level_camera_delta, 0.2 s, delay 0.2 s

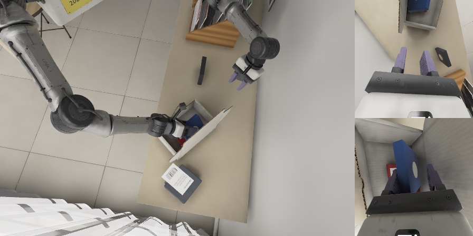R 79 1012 310, 79 61 12, 53 -57 -62, 56. L 256 840 445, -32 90 -28, -66 0 75, 34. Camera 1891, 2 94 33, 100 -3 0

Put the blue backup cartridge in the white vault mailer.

R498507502507500506513 L500500500
